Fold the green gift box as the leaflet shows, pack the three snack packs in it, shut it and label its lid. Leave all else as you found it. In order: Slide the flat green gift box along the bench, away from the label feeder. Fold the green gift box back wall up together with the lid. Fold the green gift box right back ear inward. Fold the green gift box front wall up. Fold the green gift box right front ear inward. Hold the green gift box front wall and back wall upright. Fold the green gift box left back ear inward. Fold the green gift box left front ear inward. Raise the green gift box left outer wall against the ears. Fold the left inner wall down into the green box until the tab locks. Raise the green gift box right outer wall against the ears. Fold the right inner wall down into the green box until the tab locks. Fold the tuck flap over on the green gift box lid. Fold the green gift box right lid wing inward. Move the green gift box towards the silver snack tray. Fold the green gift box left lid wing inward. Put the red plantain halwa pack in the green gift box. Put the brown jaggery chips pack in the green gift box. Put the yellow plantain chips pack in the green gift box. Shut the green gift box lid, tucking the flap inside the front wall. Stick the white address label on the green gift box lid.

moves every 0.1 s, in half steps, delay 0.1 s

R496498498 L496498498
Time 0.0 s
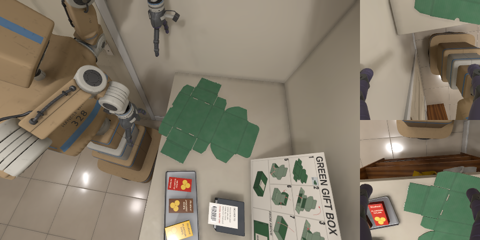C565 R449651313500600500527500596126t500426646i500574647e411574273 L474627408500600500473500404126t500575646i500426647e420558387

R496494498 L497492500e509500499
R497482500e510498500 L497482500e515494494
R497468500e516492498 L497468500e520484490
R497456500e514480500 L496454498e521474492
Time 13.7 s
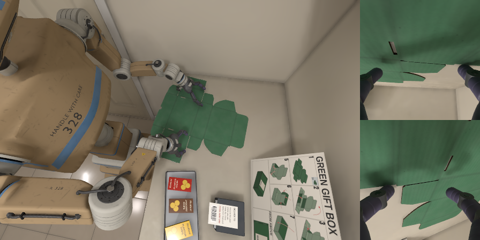C565 R496696310547584529512461591071t500456646i500544647e454602246 L522699381571568481519508598105t500561646i500440647e414662400

R465502510502486506500e499502491 L433498520499490506500
R467502512503484505500e500500493 L431498520501488504500e438502495
R464502511503484505500t500497500 L431498520500488503500e437502494
R471502508503488505500 L446498514500490503500
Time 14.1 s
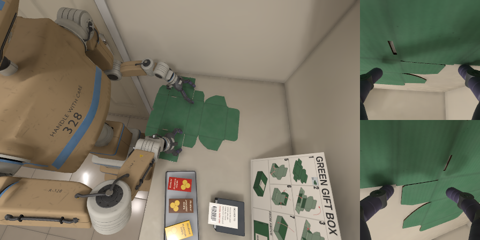C565 R491696312541585534504461592072t500455646i500544647e454601244 L508699385570571486511508599105t500562646i500440647e400663401

R483502504 L473498507
R504492499505498504500 L488484494501502502500
R530474494513498508500 L487460482505510504500
R545462490523496511500 L465454471508516504500
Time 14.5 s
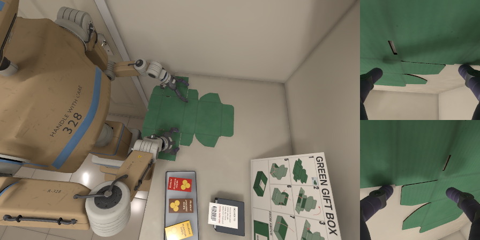C565 R488695313537585537499460592074t500454646i500544647e454601243 L500698387569572489507508599105t500562646i500440647e394663400

R541466493528494515500t500502500 L430470464510516503500
R534478496530492515500 L426486469507512503500
R533486498533492516500 L456492482
R536492499535494514500
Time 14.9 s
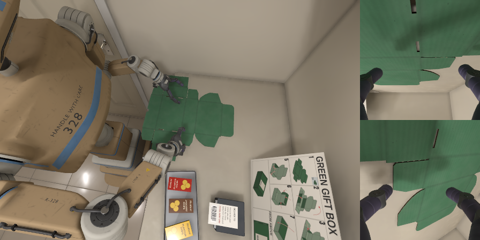C565 R496690312529581551501447585074t500454647i500544647e453601236 L491692382566574487516503599105t500562646i500440647e387662401

R540498498533496516500 L500500497
R543502499533498516500
R542506500534498513500
R530504501527498510500
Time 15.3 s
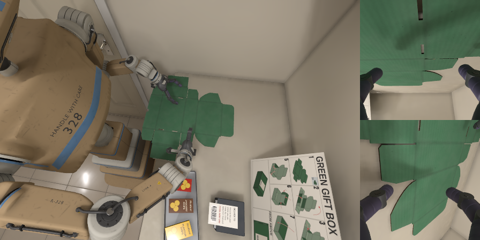C565 R506689313516567572506426567073t500455647i500544647e451610237 L488692380565574486518503598105t500562646i500440647e386662401

R512500499
L497498500
hold
hold
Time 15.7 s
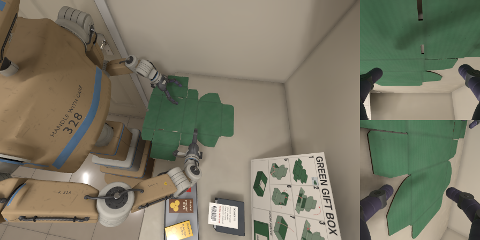C565 R510690313512559580509419558073t500455647i500544647e449618244 L488692380565574486518503598105t500562646i500440647e386662401

hold
hold
L500500500
hold
hold
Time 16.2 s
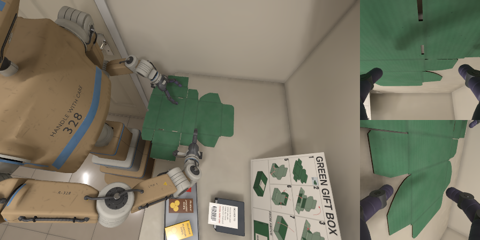C565 R510690313513559580509419558073t500455647i500544647e449618244 L488692380565574486518503598105t500562646i500440647e386662401

L499496498
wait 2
R497498495 L500498497 B500500501
R497498492500502500500 L503498493500502500500 B500500503
R499496488 L505498489 B499500505
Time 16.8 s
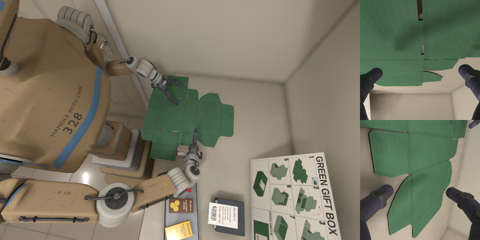C565 R510690313513559580509419558073t500455647i500544647e450618244 L488692380565574486518503598105t500562646i500440647e386662400

R498496484500502500500 L506496488500502500500 B498500507
R498496480502504499500 L508496484500504500500 B498501510
R498496477502506499500 L510496480500506500500 B498501512
R497496475500506500500 L514498478500506500500 B498500514
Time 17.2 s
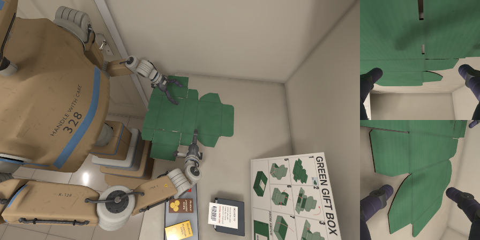C565 R510690313513558580509419558073t500455647i500544647e450617242 L488692380565574486518503598105t500562646i500440647e386662400

R499496471500506500500 L517498476500506500500e521504488 B497500515
R500496466500506500500 L516498471500506500500e522504487 B497501517
R499498464500508500500 L518496470500508500500 B497501519
R501498463500508500500 L520496469500508500500 B497501520
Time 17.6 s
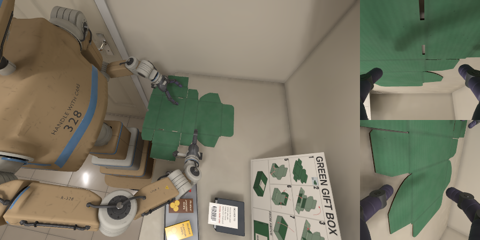C565 R510689312513559580509419558073t500455647i500544647e452616240 L488692380565575486518503598105t500562646i500440647e386663398

R500498458500508500500 L523498467500508500500 B496501522
R499496457500508500500 L523498464500510500500 B496501523
R499496457500510500500 L523496464499510498500 B496501523
R502496454500510500500 L525496463499510498500 B496501524
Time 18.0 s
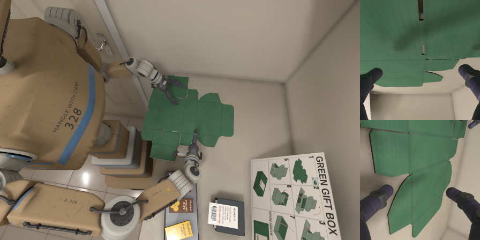C565 R510689313513559580509419558073t500455647i500544647e455616236 L489692380565575486518503598105t500562646i500440647e386664398

R500498456500510500500 L525498463502510499500 B495501524
R501498453500510500500e493492466 L527498461500510500500 B495501525
R499496454500510500500 L525498463500510500500 B496501524
R502496454500510500500 L525496460500510500500 B496501524
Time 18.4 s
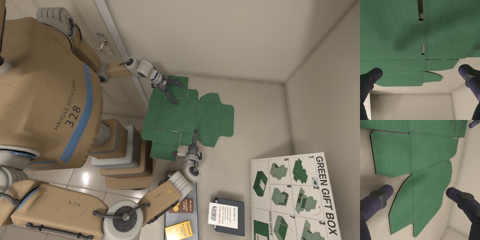C565 R509690312513559580509419558073t500455647i500544647e457615233 L488692380565574486518503598105t500562646i500440647e386664398

R501496457500508500500 L525496463500510500500 B496501524
R500496458500508500500 L523496464499510498500e531496485 B496501524
R500496458500508500500 L522498465499510498500 B496500523
R501498460500508500500 L521498468500508500500 B496500521
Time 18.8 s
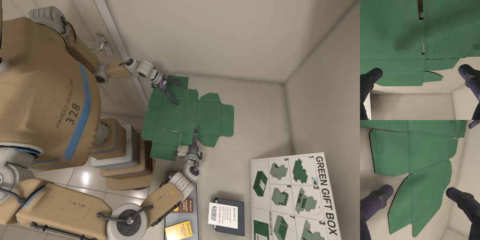C565 R510689313513559580509419558073t500455647i500544647e460613232 L489692380566574486518503598105t500562646i500440647e385663397

R501498463500508500500 L521498468500508500500 B496501520
R500498466500508500500 L519496472500508500500 B497501519
R498496470500508500500 L516496474500508500500 B497501518
R501496470500506500500 L515498477500506500500 B497501516
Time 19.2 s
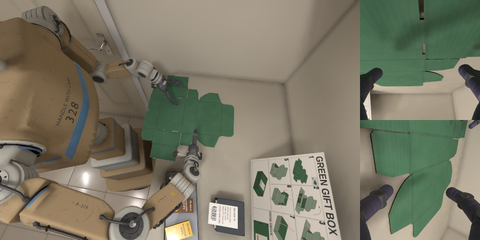C565 R510690312513559580510419558073t500455647i500544647e462613230 L488692380565574486518503598105t500562646i500440647e385662397

R500496476500506500500 L514496478499504498500 B497501514
R499496481 L510498483500504500500 B498500512
R500498483500504500500 L510498486500504500500 B498500510
R500498486 L506498488500504500500 B499500508
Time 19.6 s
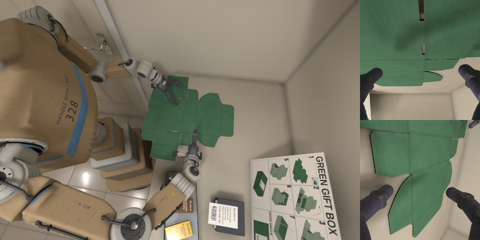C565 R509689313513559580509419558073t500455647i500544647e463612229 L488692380565574486518502598105t500562646i500440647e384661396

R497496490500502500500 L504496492 B499500506
R497496495 L502496496 B499500504
hold
hold
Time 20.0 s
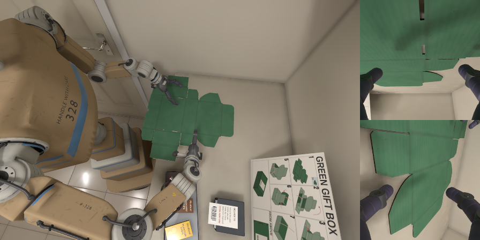C565 R509690312512559580509419558073t500455647i500544647e463612229 L488692380565574486518502598105t500562646i500440647e384661396

R498496501
hold
hold
hold
R500500503 L464498469502498506500
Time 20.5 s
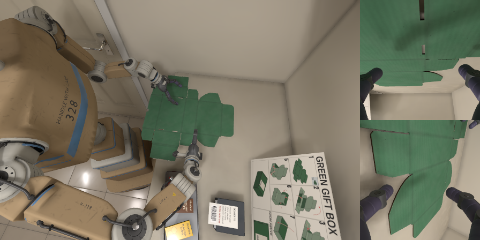C565 R509690312512559580509419558073t500455647i500544647e463612229 L488692380565574486518502598105t500562646i500440647e384661396

R502506506 L431500441506498513500
L412508438507496517500
L411518451508496519500
L427530473506498515500
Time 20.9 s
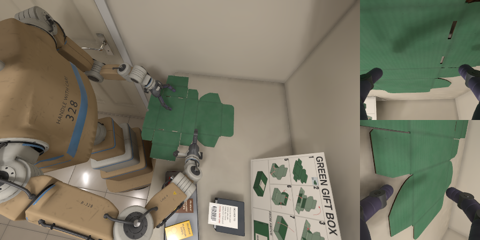C565 R510691313512559580509419558073t500455647i500544647e463613230 L477693370560580490516500599105t500562646i500440647e379662399

L448538493504498512500
L472532503
R499496506502500499500 L490520503
R501496526510500497500 L494512502
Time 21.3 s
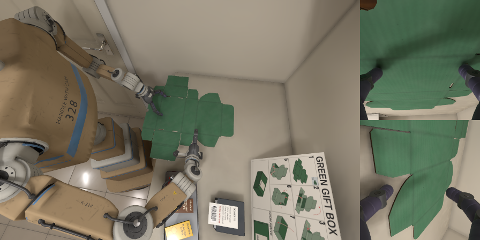C565 R510691313512559580509419558073t500455647i500544647e463613230 L466700367553584494514499599106t500562646i500439646e376662405

R504496547519500496500
R505496558519500496500
R506496560515500497500
R507496561
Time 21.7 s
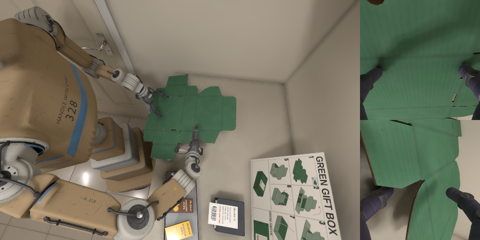C565 R511690321513550586508413550073t500455647i500544647e463619235 L465701367553585493514499599106t500562646i500439646e375662405

R506496557 L498498501
R503496535 L503482500
L512466499
L544460493
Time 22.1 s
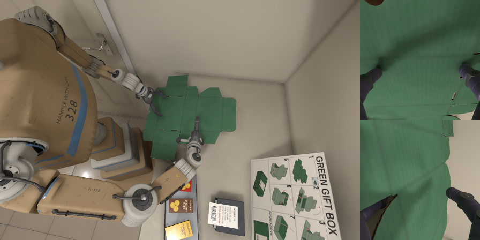C565 R513690332513547587507412547073t500455647i500544647e464622244 L465700367553585493514499599106t500562646i500439646e376662404

R497494500 L573466489
Rt500501499 L571484489
L550500491
L527514496
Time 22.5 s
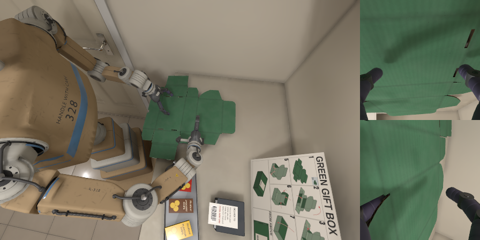C565 R513690332513547587507412547072t500455646i500544647e464622244 L478695365552585494514499599105t500562646i500440647e386660397

L510524500
L501530502
L498530501
L497524502
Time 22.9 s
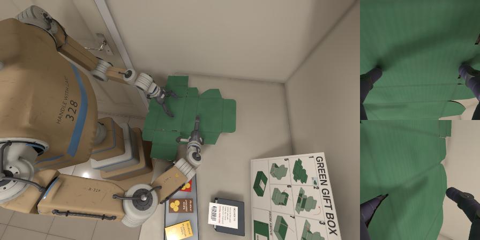C565 R513690332514547587507412547073t500455646i500544647e464622244 L482699365553584493514499599106t500562646i500439646e389659397

Lt500499500
Rt500502501 Li500500501
Rt500503501
R498494501500498500500 L496516501
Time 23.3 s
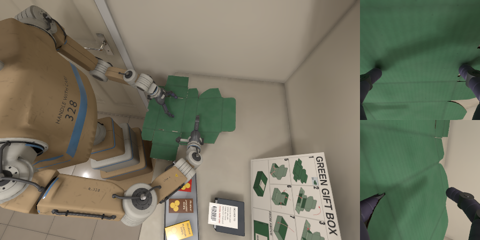C565 R513690332514547587507412546074t500453646i500544647e464622244 L482700365554584493514500599106t500562646i500439646e389659397

R498482497503486500500t500504500 L496520501i500501502
R495468493506474501500t500504500 L496524501
R490464493504470492500
R483470497503470480500t500504500 Lt500498501
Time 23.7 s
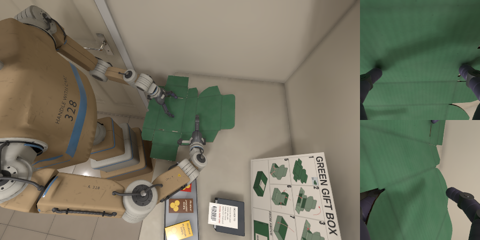C565 R512686331503544590501410544074t500454646i500544647e464622246 L482700365554584492514500599106t500562645i500439646e389659397

R480474497501472474500
R477476499503472473500t500505500
R474478499503474473500
R474480499504476470500 Lt500497501
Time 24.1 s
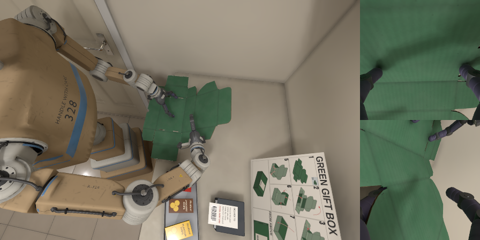C565 R507682331493541591477411539074t500454646i500544647e466619246 L482700365554584492513500599106t500563646i500440647e389659397

R474482499504478468500t500506500
R474482499503478466500
R473482500504478468500 Lt500496501
R472486498504478468500
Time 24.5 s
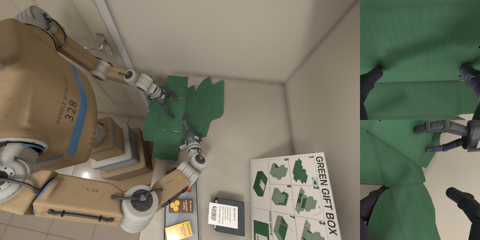C565 R502680330489540591452418530073t500454646i500544647e466616242 L483700365554584493513501599106t500563646i500440647e389659397

R472488498503480466500
R470490499502482464500e507472493 Lt500495502
R470490499500484466500t500507499
R468492500500484466500 Li500499501
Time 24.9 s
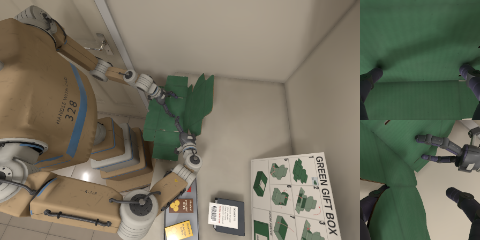C565 R496678329488540591430431521074t500454646i500544647e467613239 L483700365555583493513500599106t500563646i500440647e389659397

R467494502501486463500e499484481 Lt500494501
R465494503501486463500e497490478
R464498501499490464500t500506500e495492476
R462502502498494462500e494496477
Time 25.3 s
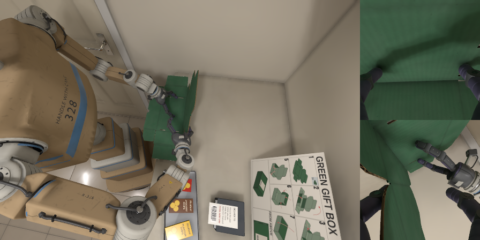C565 R490678329491541591413452513072t500456646i500544647e466609235 L483700365555583493513500599106t500562646i500439647e389659397

R459506505496496463500e491502477
R453508506496498463500e488510477 Lt500494501
R442514512495506469500t500504500e484524477 Li500499500
R432518519497516475500t500503500e483532483 Li500499500
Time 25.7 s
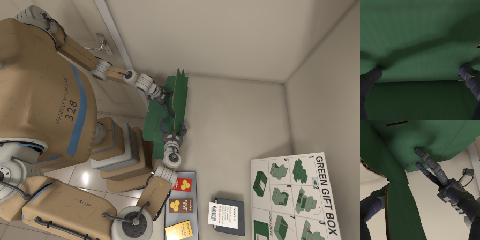C565 R482679330501544590403478512070t500457646i500544647e465609230 L483700365555583493513500599106t500562646i500439647e389659397

R432522519498520480500 Li500499500
R441526517497520482500t500502500 Li500500501
R452530515497520482500 Li500500501
R460534513497520482500t500503500
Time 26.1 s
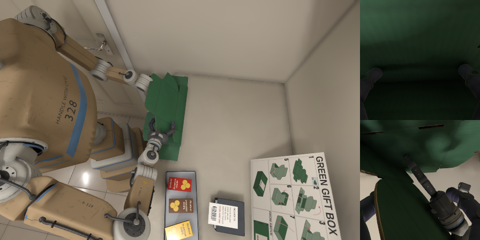C565 R471684334521544587404493526073t500455646i500544647e461617228 L483700365555583493513500599106t500562646i500439646e389659397

R471526508
R485512503
R511490492499490513500t500508500
R536472484502480523500t500509500
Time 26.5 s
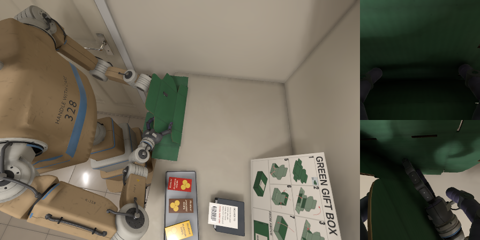C565 R468686335529543585405500532076t500451646i500544647e458625230 L483700365555583493513500599106t500562646i500439647e389659397

R547468484502480530500t500509500 Li500501500
R551474486502484533500
R549480490500494534500 Lt500493501
R547484491497502537500t500500501
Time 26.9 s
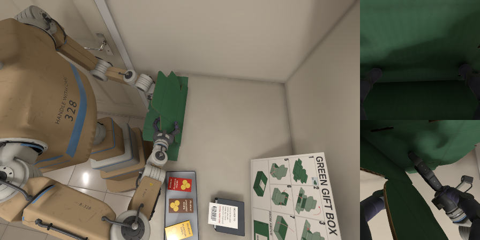C565 R478680332508545589404480519067t500460646i500544647e462613227 L483700365555583493513500599106t500562646i500439646e389659397

R543488494496506535500t500499500
R539492497497508534500t500498500 Li500501502
R535500497496514532500t500497500 Lt500493501
R531508495494518529500t500497500e506494513 Li500502502
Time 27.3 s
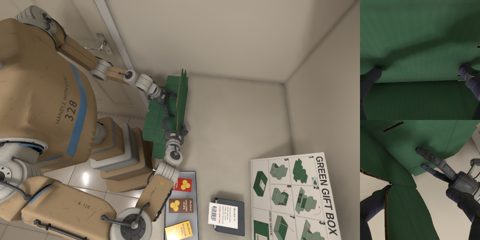C565 R487679330500548587414456525069t500459646i500544647e464610229 L483700365555584493513500599106t500561646i500438646e389659397

R528516495493522527500
R524520495493524525500t500498500
R518522494493524525500
R514522492493524525500
